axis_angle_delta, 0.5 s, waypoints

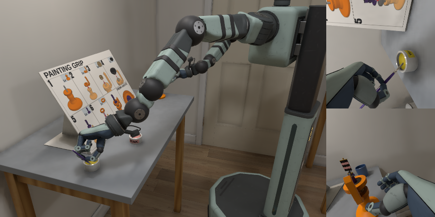R 522 159 879, 18 88 -44, 98 -21 -2, 46, tips 13 10 105, 17 68 106, 3 68 105, -11 69 102. L 272 852 861, -13 65 -75, -90 -40 -19, 0, tips 15 -31 91, 16 -44 91, 6 -38 53, -9 -36 47. Base. Camera -244 1151 1258, 57 -72 -40, -78 -62 0

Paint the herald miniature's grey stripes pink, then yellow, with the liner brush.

right position: 0.0 0.0 0.0; gripper: 4.6; thumb: 0.0 0.0 0.0; middle: 0.0 0.1 0.0; ring: 0.0 0.0 0.0
left position: 0.1 -0.1 3.3; thumb: 0.1 -0.9 -0.3; index: 0.3 1.3 -1.2; ring: 0.0 0.0 0.0
base: 0.0 0.0 0.0
